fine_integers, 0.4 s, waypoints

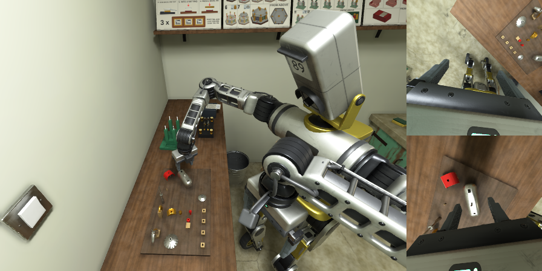R 381 -364 117, 1 -18 -98, -99 -10 1, 61. L 379 140 378, 0 0 -100, 0 -100 0, 110. Base. Camera 596 275 809, -36 -71 -61, -88 47 -3
38111,-36428,11719,22358,-20169,1947,6068,37910,13990,37812,31415,6,-2,11000,0,0,0

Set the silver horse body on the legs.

38905,-35459,11019,22182,-20408,1899,6068,37885,13982,37837,31408,4,-6,11000,-2,-1,1
